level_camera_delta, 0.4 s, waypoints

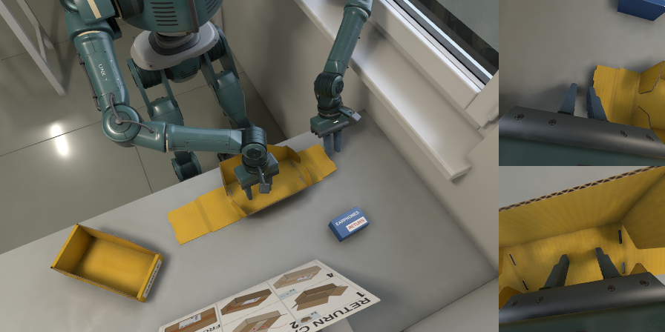R 15 891 431, 7 99 -13, -89 0 -45, 50. L 239 879 562, 18 90 -41, -90 -2 -44, 20. Base. Camera 907, -1 87 50, 100 1 0

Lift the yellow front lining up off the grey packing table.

R500512500500500500500 L499511499499500502501 B500500500
